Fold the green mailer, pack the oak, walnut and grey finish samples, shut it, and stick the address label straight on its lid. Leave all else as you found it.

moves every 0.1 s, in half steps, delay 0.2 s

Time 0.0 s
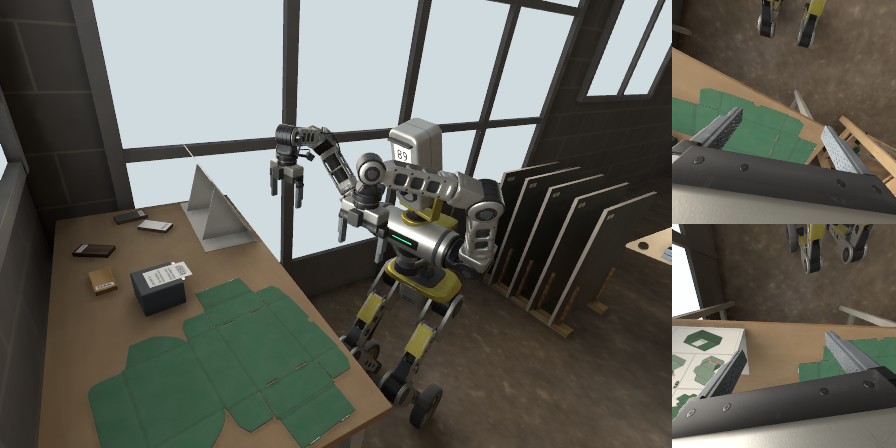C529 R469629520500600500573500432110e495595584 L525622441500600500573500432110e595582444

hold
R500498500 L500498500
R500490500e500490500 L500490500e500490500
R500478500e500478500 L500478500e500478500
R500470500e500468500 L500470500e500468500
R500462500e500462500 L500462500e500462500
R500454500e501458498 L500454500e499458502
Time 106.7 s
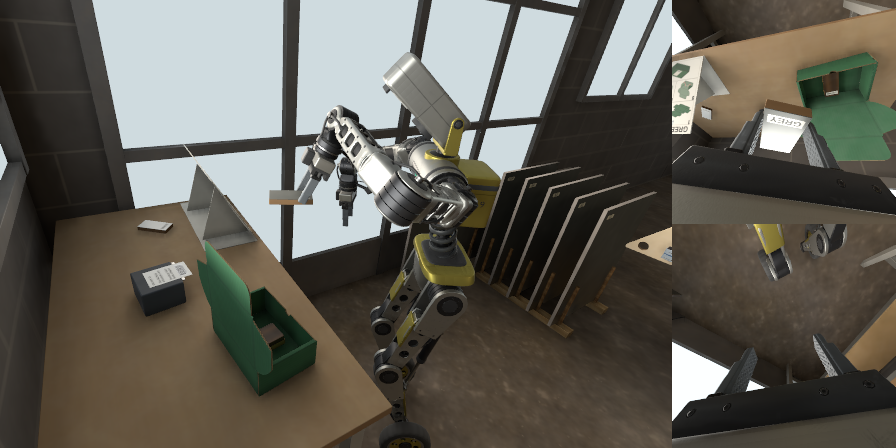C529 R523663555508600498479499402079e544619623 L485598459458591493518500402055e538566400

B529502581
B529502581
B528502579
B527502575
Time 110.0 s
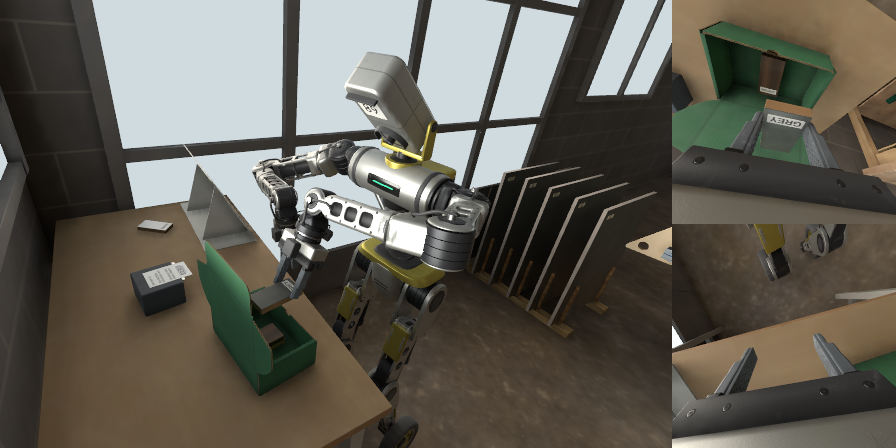C529 R477663484507600503548499412079e449618550 L480636414469591472566500425055e552578383

L478574498
L492544494
hold
L501500498
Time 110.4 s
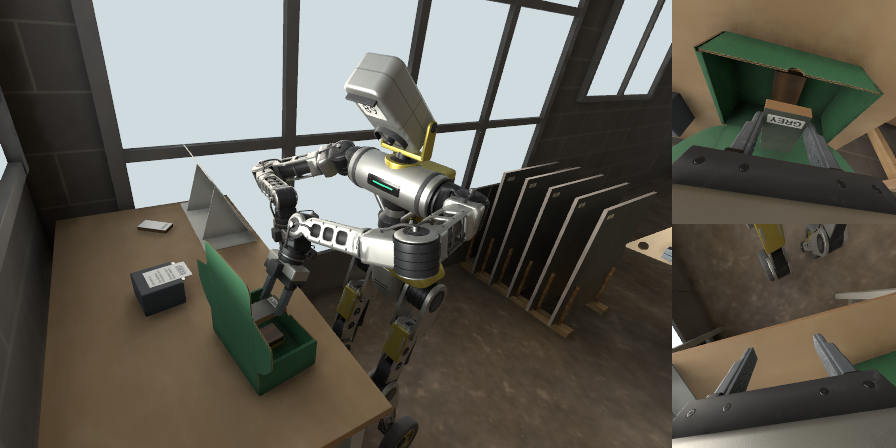C529 R477663484508600503548499412079e449619550 L471654418468591473563500423055e543587387

hold
hold
hold
L500524500
L500548500
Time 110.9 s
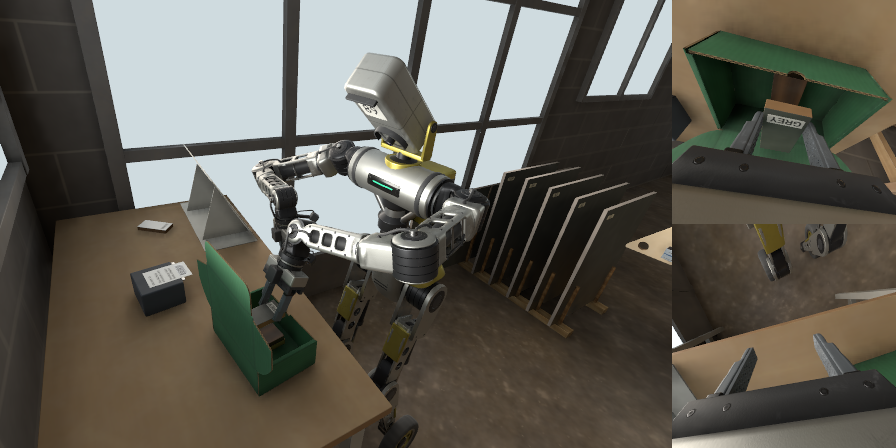C529 R477663484507600503548499412079e448619550 L471656417468591473563500423055e543589387

L500560500
L500556500
L500542500e496522505
L499526502e497510503
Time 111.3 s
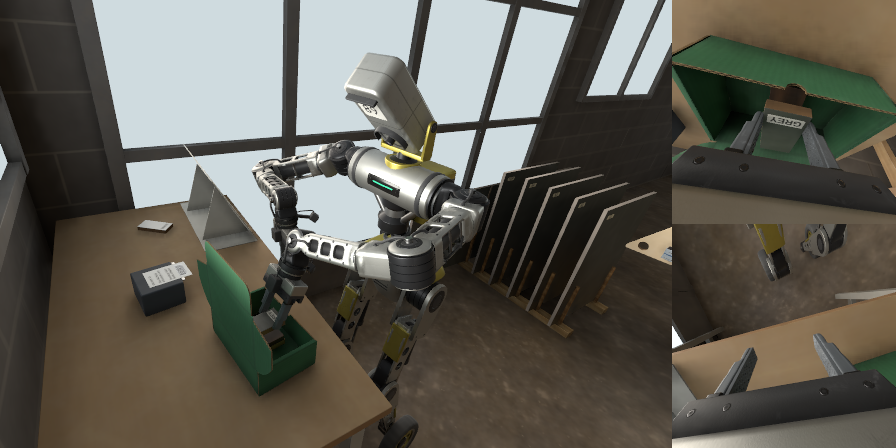C529 R477663484508600503548499412079e449619550 L471664417468591473563500423055e542594388

L499516502e499504502
L502512501
L500506500
hold
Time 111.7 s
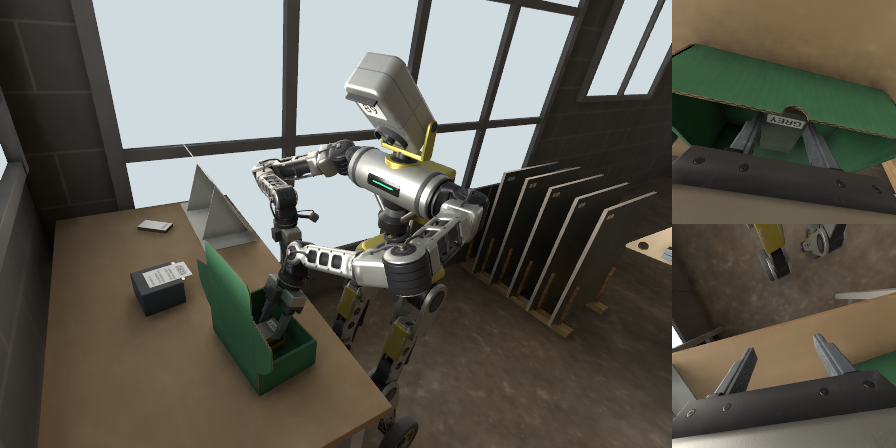C529 R477663484507600503548499412079e449618550 L471671417467591473563500423055e541597389

hold
R500500500500500500466 L501502498500500500525
hold
hold
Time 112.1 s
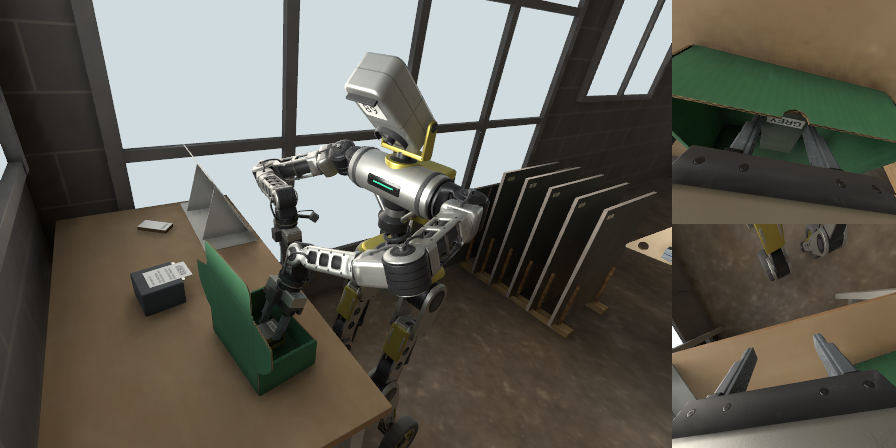C529 R477663484507600503548499412079e449618550 L471672417467591473563500423055e541597389

hold
R492484485493490502500 L500480500
R477454459483474504500 L500444500
R466428438474458507500 L504414493500506500500
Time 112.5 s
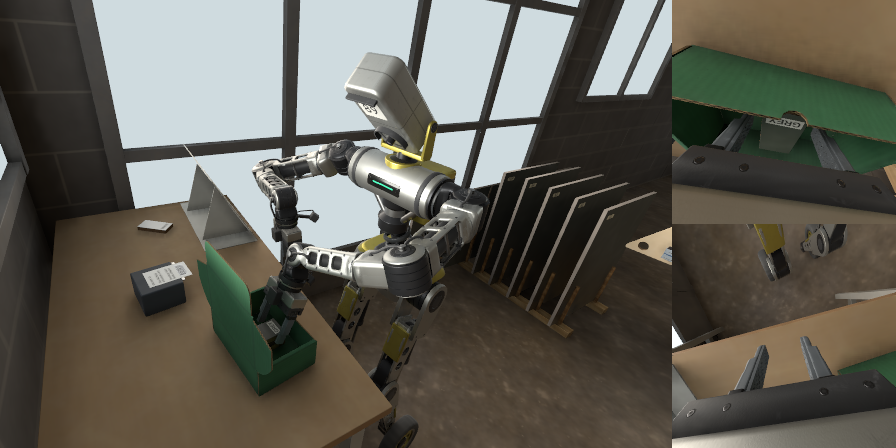C529 R476663484507600503549499413045e449618550 L471672417467591473563500423080e541598389

R461414425467448509500 L512400476497514503500e540436471
R457408420463442510500 L519400459498524506500
R457404420463440510500 L525404445496530507500
R459404421464440509500 L528412435495536506500
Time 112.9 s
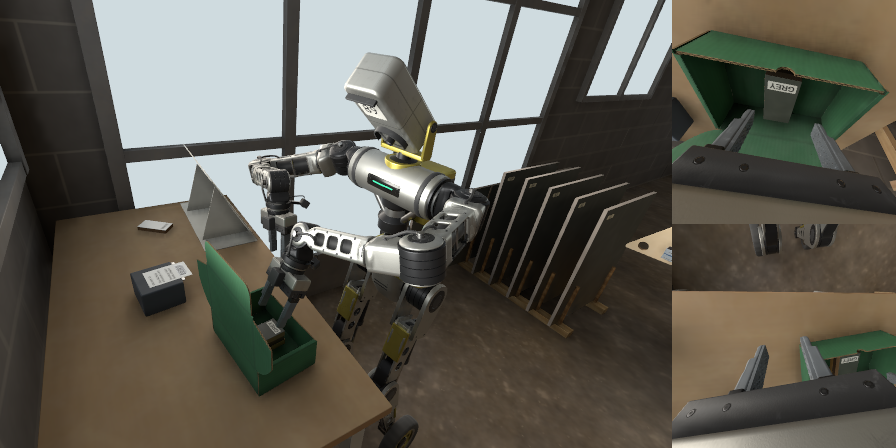C529 R469647470504599484575486435045e446614546 L473653414464590474558500418080e546588385

R459404421464440509500 L526416431494542508500
R459404421463440510500 L525420427494548508500
R462404421461440509500 L523422426496554507500
R462408421461440506500 L519430424498558509500e584496487
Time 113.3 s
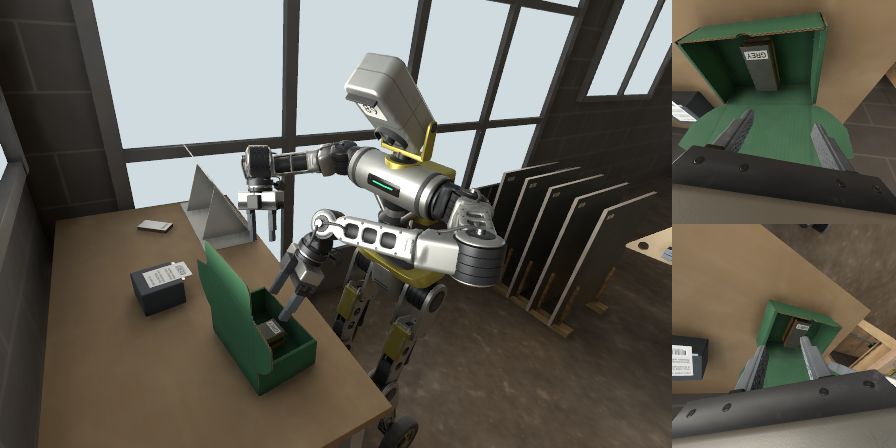C529 R460626453511591460596479480045e443609539 L479634400452586483532499405080e566580377

R460414420461440506500 L513442428498564509500
R460426420459442505500 L508456434501566508500
R459444418458442504500 L505476441505566509500
R456468419458448504500 L501492443507566511500
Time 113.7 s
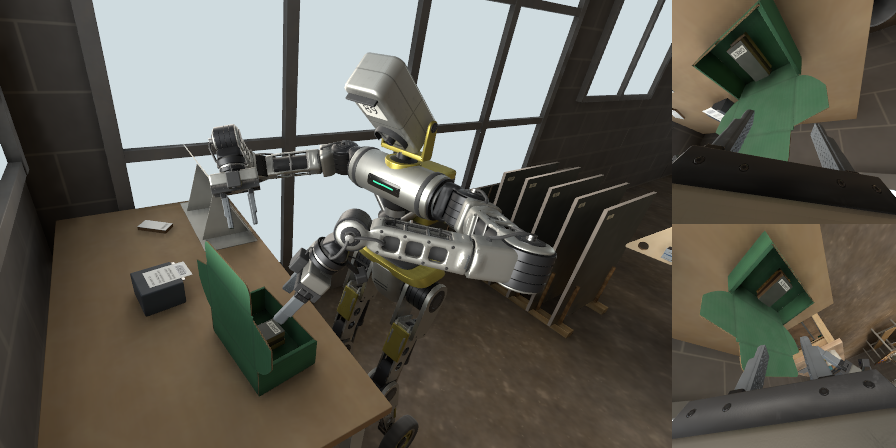C529 R452606435530578444594485529045e442605527 L483619384444583506488499401080e584579373

R458500423466462503500 L501510443508566509500
R465522436477478502500 L502522444509564511500
R480518465489490501500 L505532444507554511500
R493508489 L507534448504544511500
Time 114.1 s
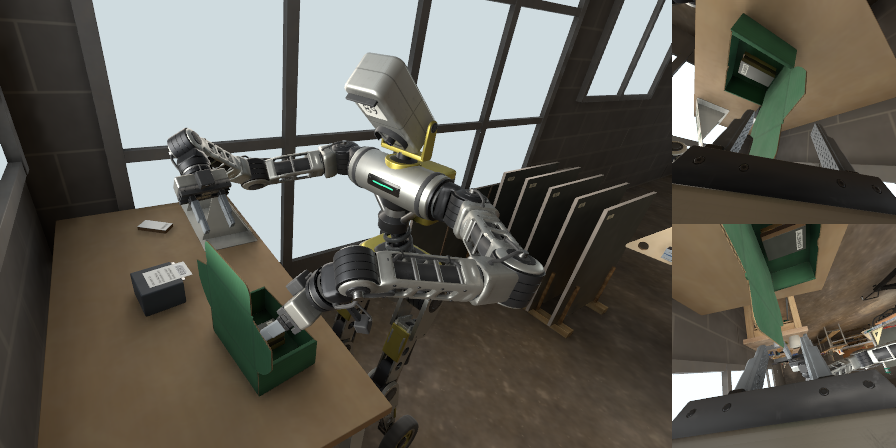C529 R444601418549562439579498562045e445603509 L484619371449578537443502418080e581586373

L506522468502528507500
L502510486
hold
hold
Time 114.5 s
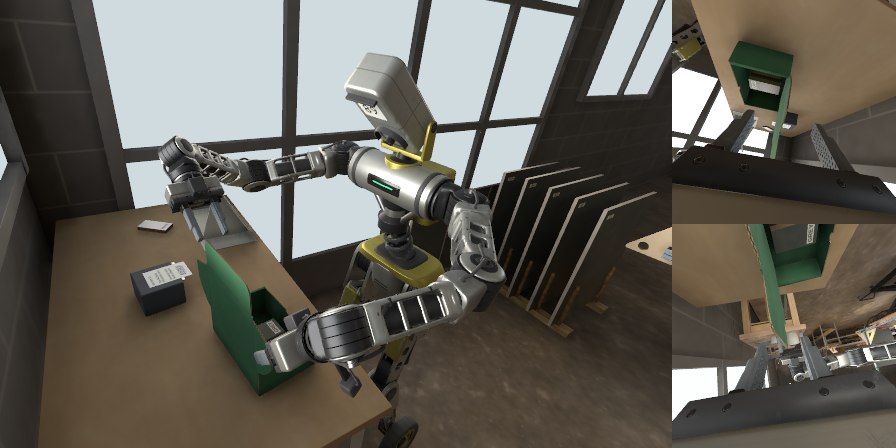C529 R442603415551560438577500564045e447603505 L485624363457573554422501437080e568591375

hold
L500500500
R504506493 L496508505500500500465
R516520477 L486526517
R528534463 L477542530500498500500e501512498
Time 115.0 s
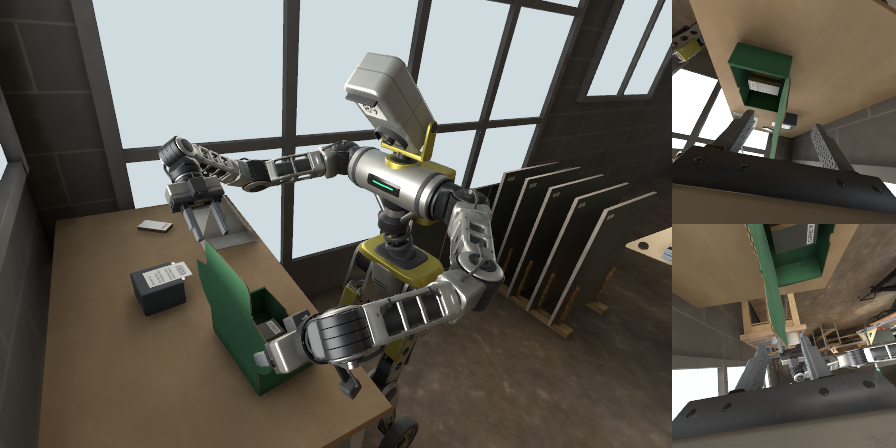C529 R442603416551560438577500563045e447603505 L485624363457573553422500437080e567591375

R534542456 L472550537
R533540457 L473548535
R531536463 L474544531
R523526472 L481532523
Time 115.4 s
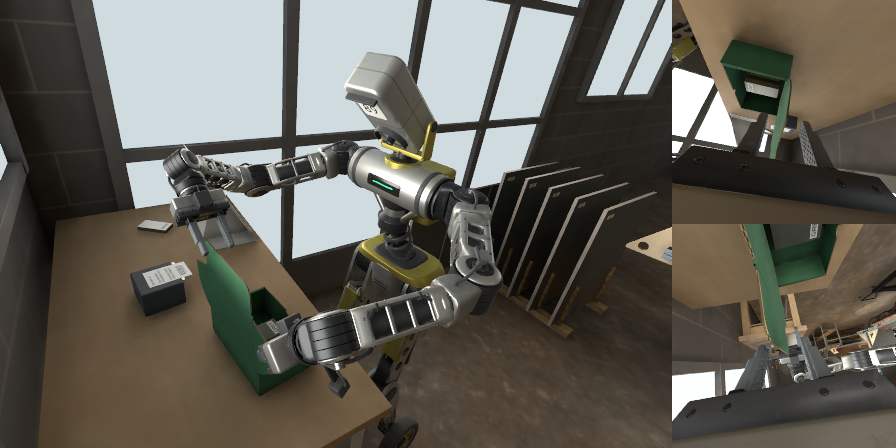C529 R447609409551560438577500563045e449606501 L481632368457573553423500436045e567594375

R512514486
L499502502
hold
L500500500
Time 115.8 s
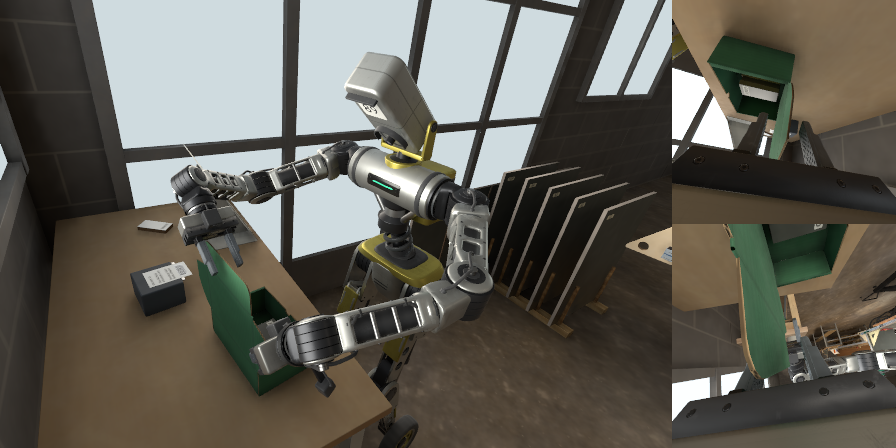C529 R452615403551560438577500563045e451609498 L477639373457573553423500436045e565598376

R500500500500498500460 L500500500500500500460
R500500500500498500460 L500500500500500500460
R500498500500500500460 L500500500500500500460
R499498502500500500488 L500500500500500500488
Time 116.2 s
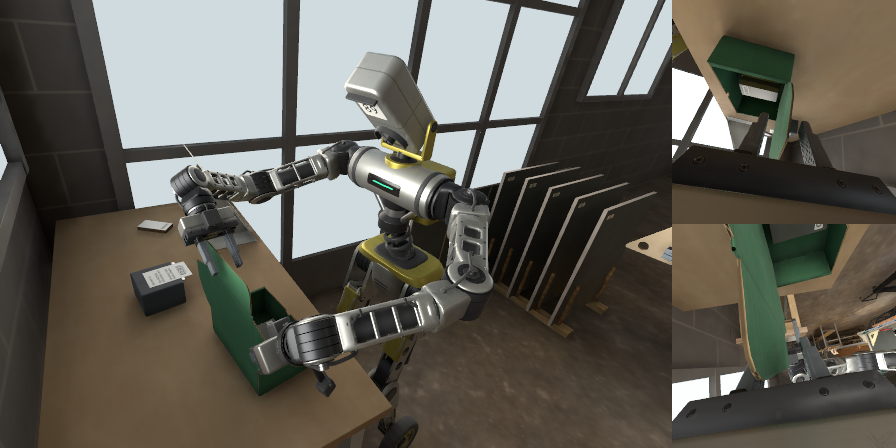C529 R452615403551560439577500564028e451609498 L477639373457573553423500436027e565598376

R503500503496500505500
R508500506485500518500e489516532
R512504510470500535500
R517508517458500553500
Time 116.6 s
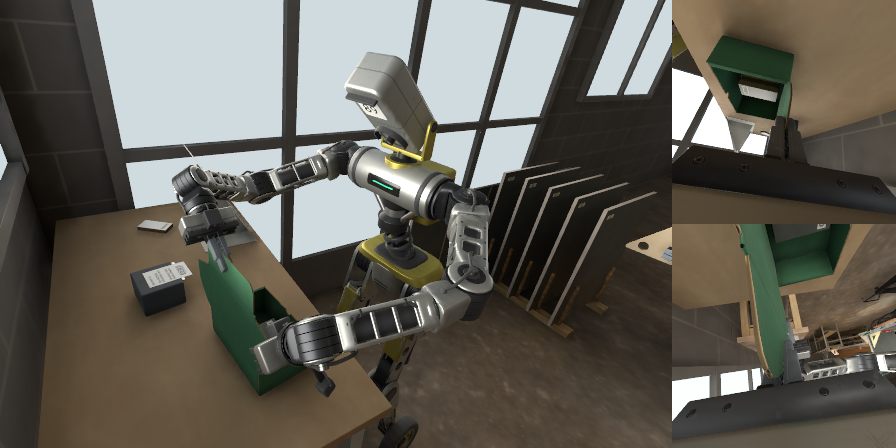C529 R452615403548560437577504563002e451609499 L477639373456573553423500436002e565598376

R520514519448498566500
R521522518440498575500
R520528517435498581500
R514534514434498583500
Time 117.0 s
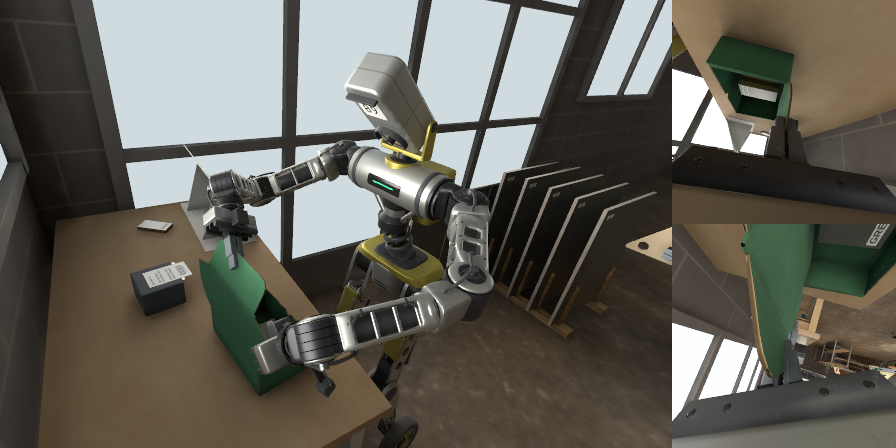C529 R457616406525550417565555553002e449619514 L477639373456573552423499436002e565598376

R509536511435500581500
R505536507439500576500
R502534501443500572500
R494532498445502569500
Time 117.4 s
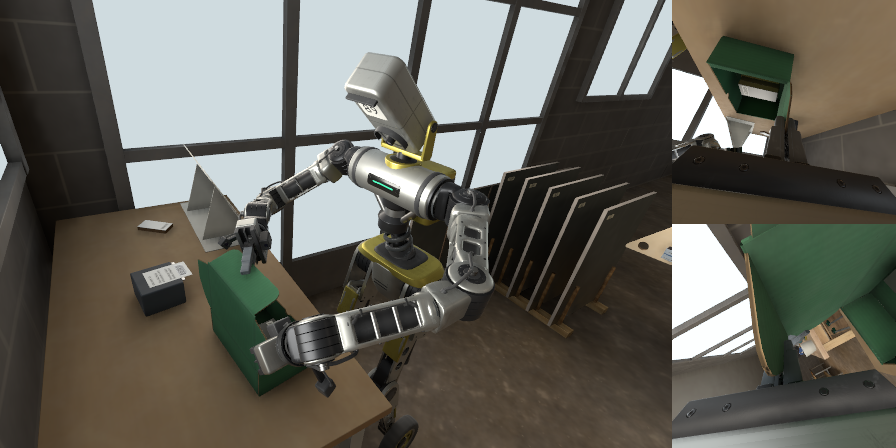C529 R460623409506511401515598512002e455636532 L477639373456573552423500436002e565598376

R490530494445502569500
R488526493450502563500e495496462
R490518494462502549500
R494510495473502532500
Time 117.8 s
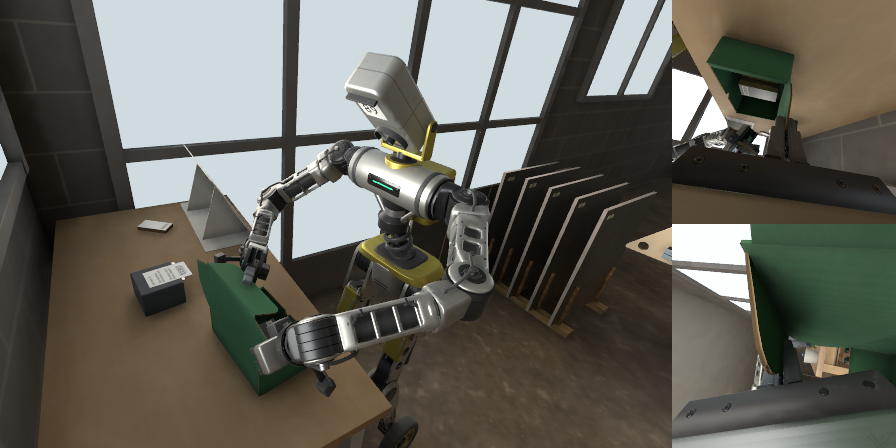C529 R459630409511472405465589470002e456636534 L477639373456573552423500436002e565598376

R497504497487502515500
R502496501505502494500
R505486504523502470500
R505478507537502453500
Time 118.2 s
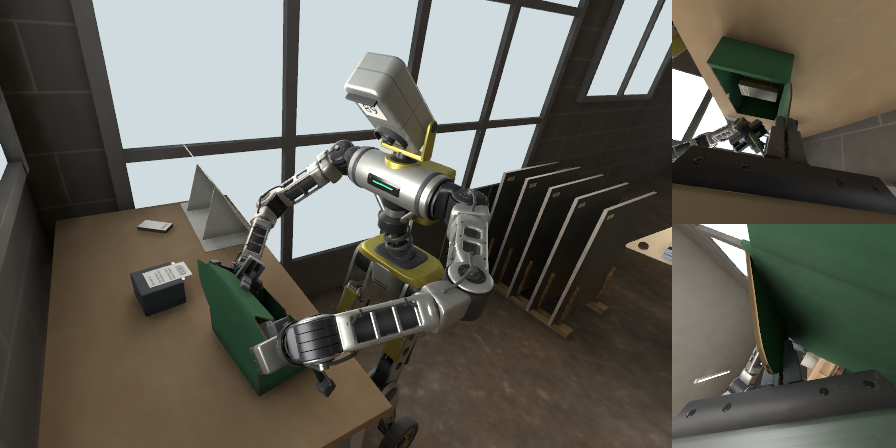C529 R458632408517460410449575458002e457637527 L477639373456573552423500436002e565598376

R505472507547502440500
R506468505554500433500
R502468504556500427500e509512495
R499470502551502433500e495496475
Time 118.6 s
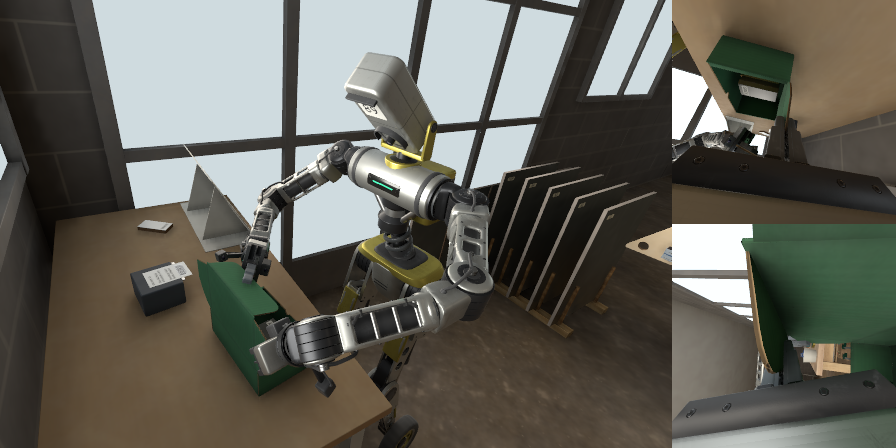C529 R460627409506487401482597486002e456636535 L477639373456573552424500436002e565598376

R497482500531502460500e491490477
R498496499510502488500
hold
hold
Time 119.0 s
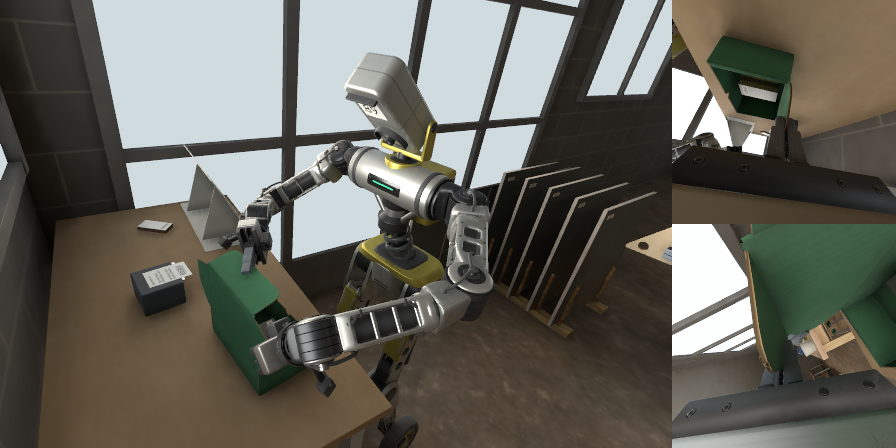C529 R460622410507516401520597517002e456636532 L477639373457573553423500436002e565598376

R498502499500500500540
R498502499500500500540
R498500499500500500534
hold
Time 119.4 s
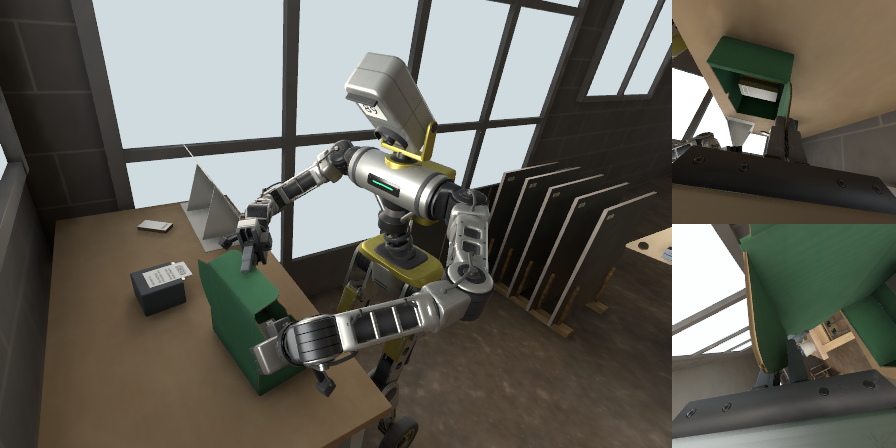C529 R460623409506515401520597516026e456636532 L477639373456573553423500436002e565598376

R499498502503500497500
R497492510510500488500
R496484520518500479500
R495480535517500480500
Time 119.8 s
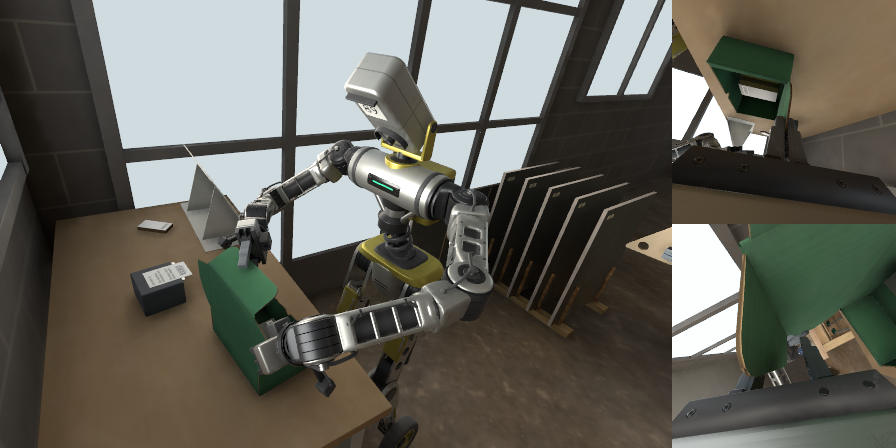C529 R460622410507517402522596518045e456636532 L477639373457573553423500436002e565598376

R496480546512500486500
R494478555508500491500
R490478559509500489500
R475476570520500483500
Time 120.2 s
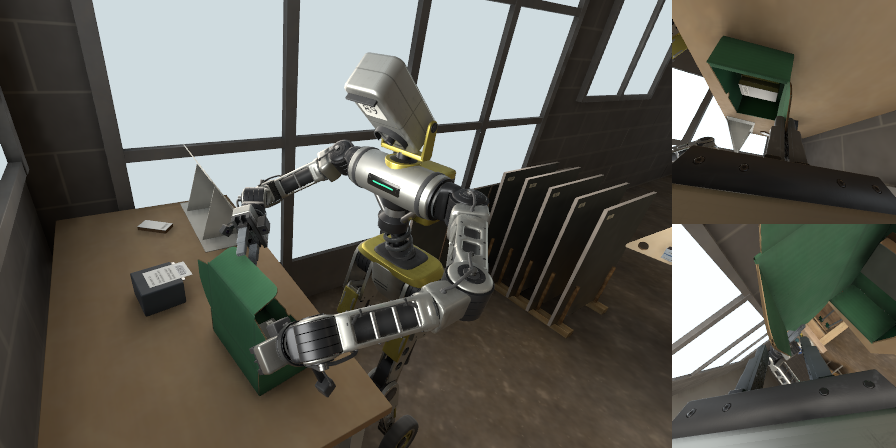C529 R459618418509526404534590528045e453631536 L477639373457573553423500436002e565598376

R459476578532502472500
R442490563543504461500
R428510542550504456500
R421526525553506453500
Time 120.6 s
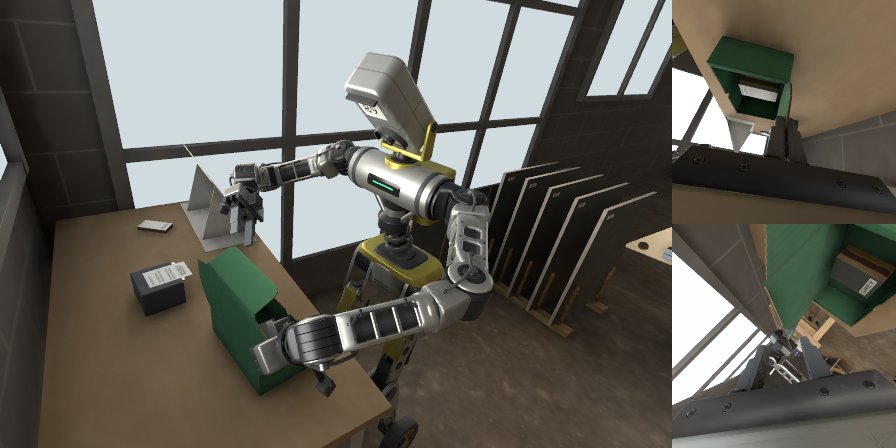C529 R452613433513542410548577543045e449622548 L477639373456573553423500436002e565598376

R419536519551506454500
R422540513547506459500
R425542508542506462500
R445554493535506467500
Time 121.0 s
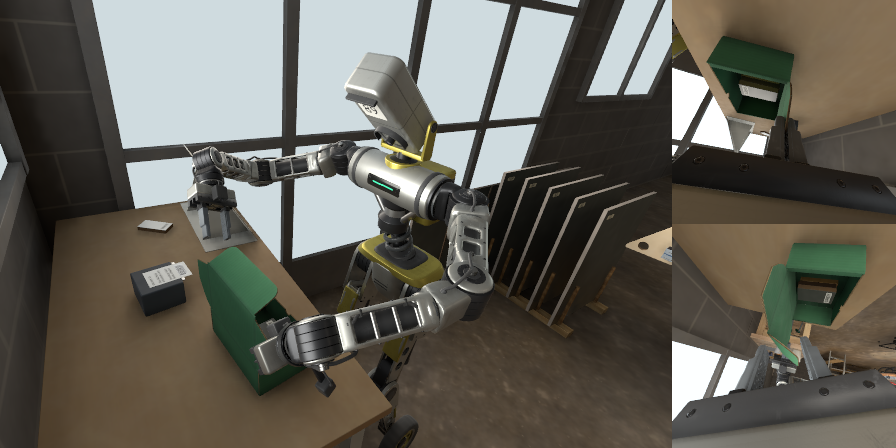C529 R434619439529565430570535562045e445614539 L477639373457573553423500436002e565598376

R475574474530506473500
R502578460521504484500
R518564460
R519540474
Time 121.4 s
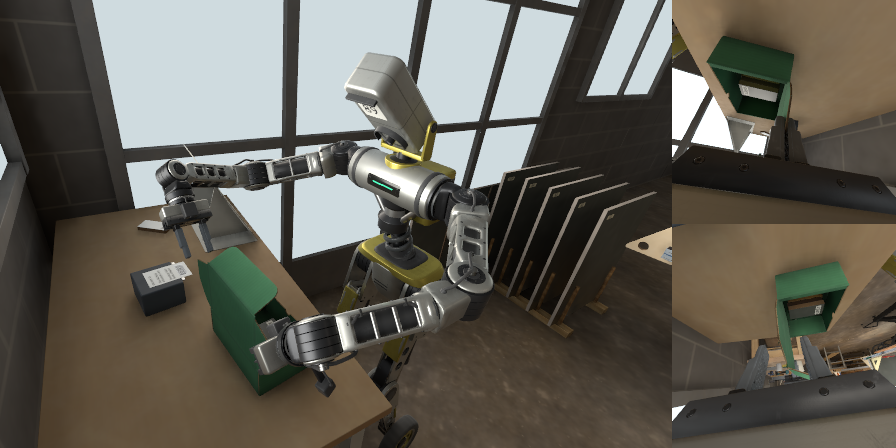C529 R426632435543573447576502564045e444610522 L477639373457573553423500436002e565598376

R509518489
hold
R500500500
R500500500500500500460
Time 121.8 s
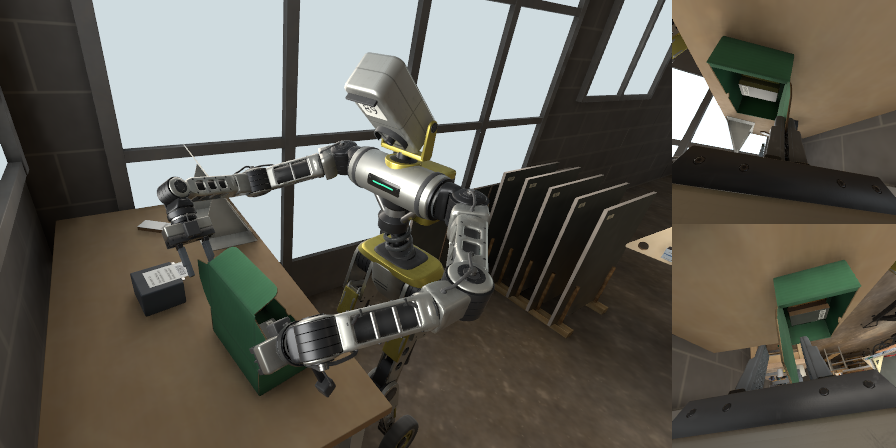C529 R429639431544573448577500564045e445613517 L477639373457573553423500436002e565598376

R500500500500500500460
R500498500500500500470 L502500501
R505500504499514502500 L506502505499484502500
R511500509499538502500 L512502510497462503500
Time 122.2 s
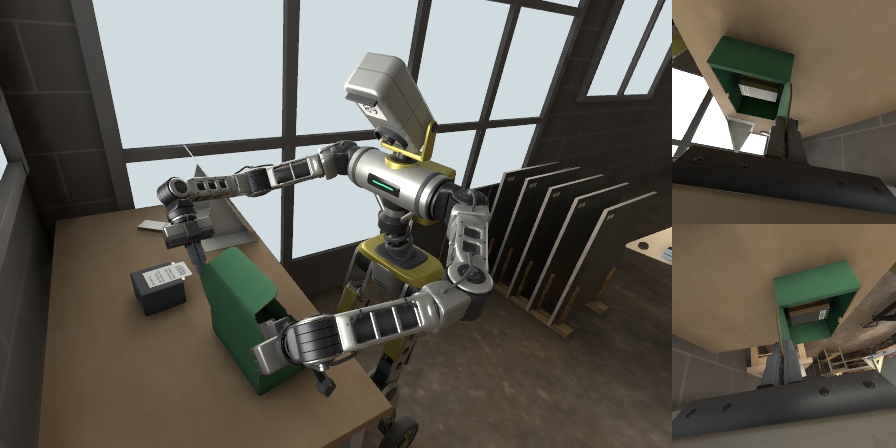C529 R429639431543573448577500564002e445613517 L477639373457573553423500436002e565598376

R519500511497554503500 L516502516497446503500e595492480
R522500511496560502500 L515502520499440502500e587476487
R524502509497562500500 L513502522499438502500e572462492
R525502505498560499500 L512502520499440502500
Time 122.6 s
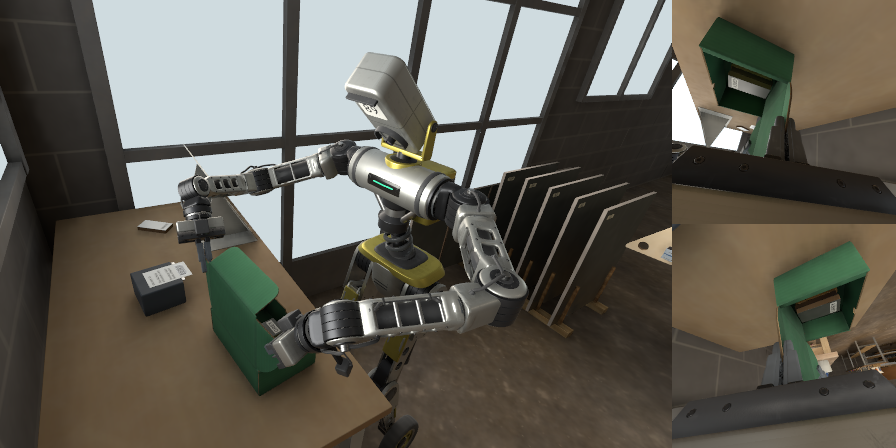C529 R431639432525573436592503539002e446617529 L479639375441573536446498416002e579597373

R523502501498552499500e512520523 L507502519502446501500
R521502500498548499500e517538501 L505504519502452501500
R520502498498548499500e516538490 L502504520502454501500e500504500
R521502497498550499500e512532479 L500504521502450501500e490534499
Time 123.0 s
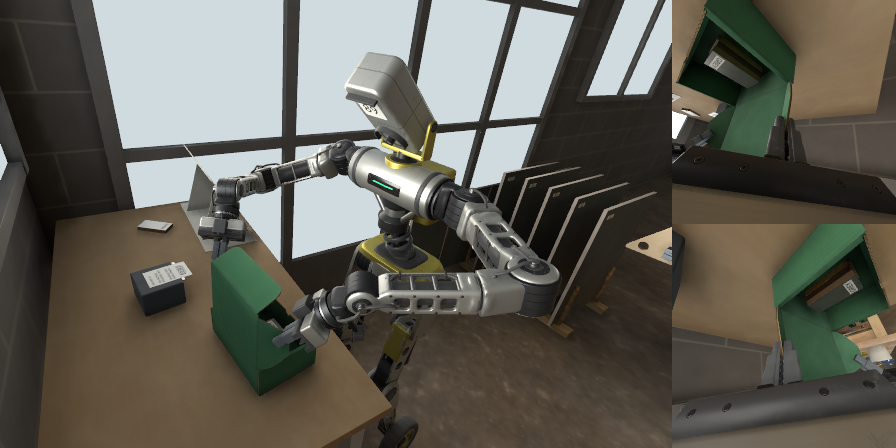C529 R436639434495571430600504497002e448621541 L481639380430571508485497401002e591590372

R522504492497558497500 L499506523502442501500e472556503
R523504491496564499500 L495506525502436504500e449558505
R523504488493566499500 L492506525502434507500
R524506486490568502500 L492508525501430508500
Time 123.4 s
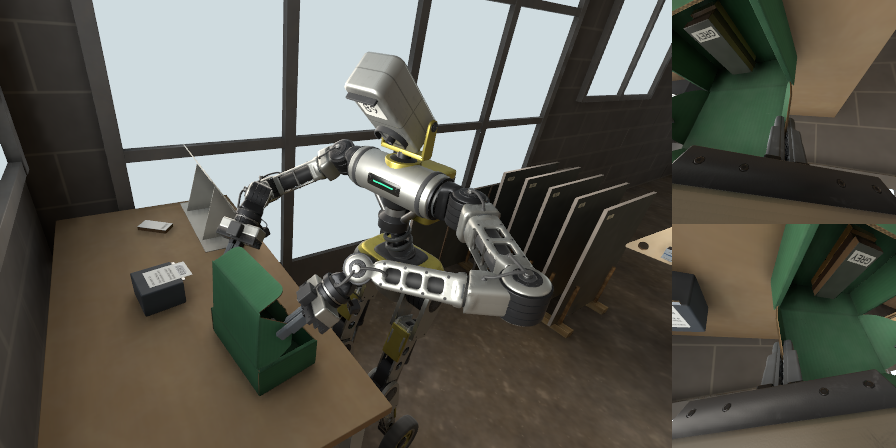C529 R441640433466569436590503456002e451628537 L481639385430569479526497404002e589595372

R525508492486558507500 L496510523497440513500
R524514502480532515500 L508516522489466522500
R523522514475510526500 L519524518478490529500
R525530521472500537500 L526532519470500535500e516548508
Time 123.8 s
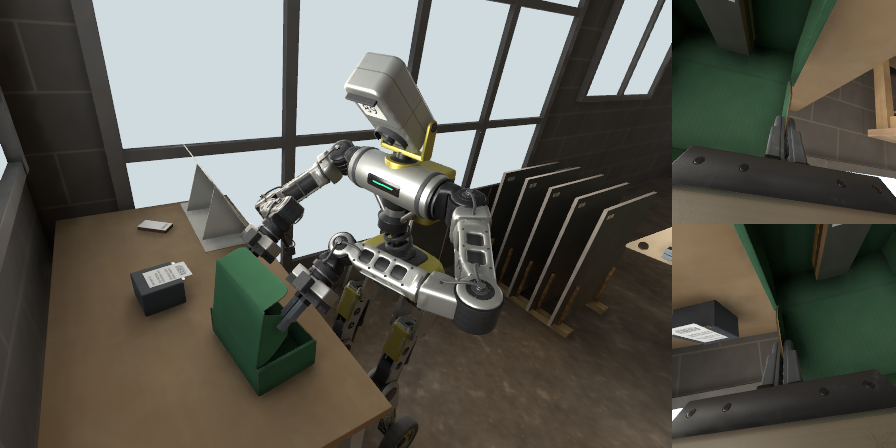C529 R446641432437561451562500421002e457636521 L481641390440561447566501425002e572604375

R523536522471496541500 L526538516466504537500e521550510
R519538521473490542500 L525540513463508535500e523552514
R514532517479490535500 L521532510470510527500e521540512
R508516509490494518500 L512518505484504513500
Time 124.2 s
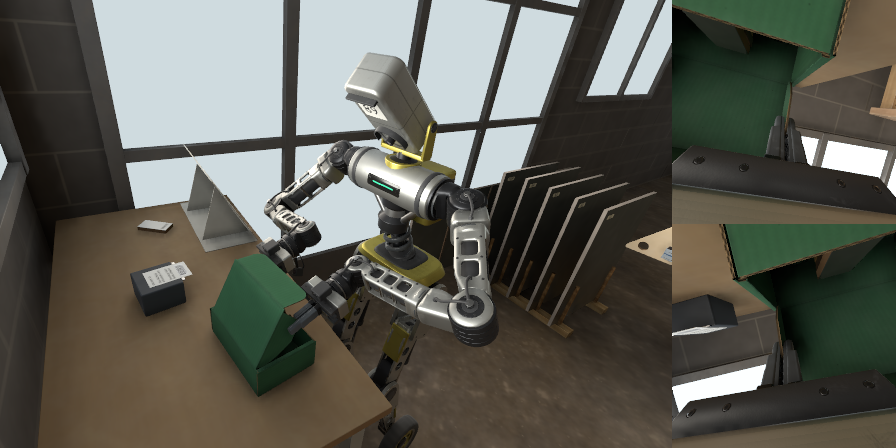C529 R451647436425529440563499422002e462644532 L486647394427529438565501424002e574615377

L502504501496500502500
L498500499
hold
R500500500500500500540
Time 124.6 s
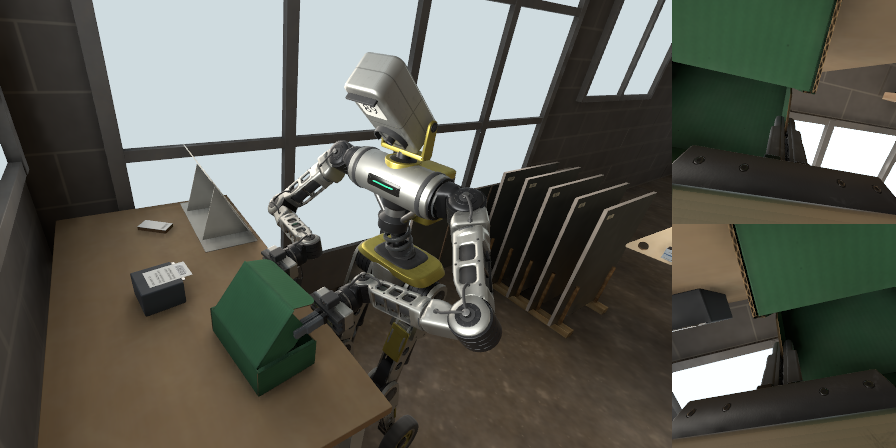C529 R452650438425516435566502425002e464645539 L488650395423515438562499422002e577620379

R500500500500500500540
R500500500500500500540
R500500500500500500540
R500500500500500500540
R500500500500500500540
R500500500500500500537
hold
